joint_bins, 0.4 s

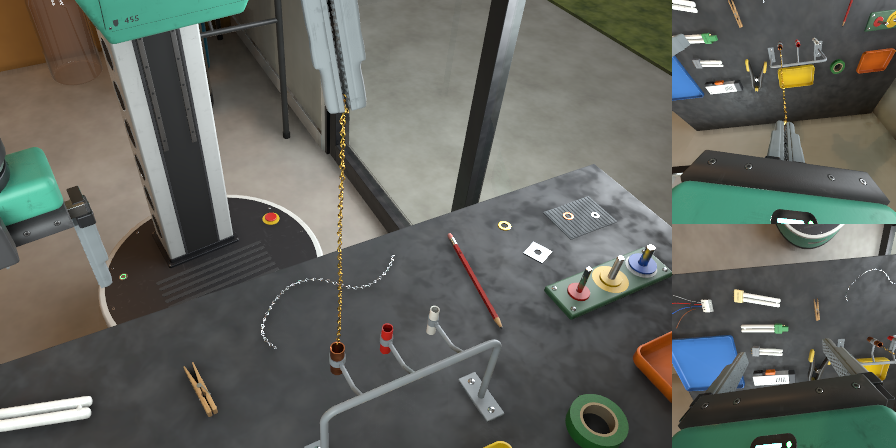R joints 96 48 -86 87 -87 98 -140, 651 -316 253, 0 0 -100, 0 100 0, 110. L joints 109 -2 -82 51 82 -90 30, 755 -80 428, 42 -5 -91, 36 92 12, 3. Torso joints 618. Camera 1039 -256 637, -61 37 -70, 51 86 0

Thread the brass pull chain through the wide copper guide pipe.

128 128 128 128 128 128 128 255 128 128 128 128 128 128 128 0 128
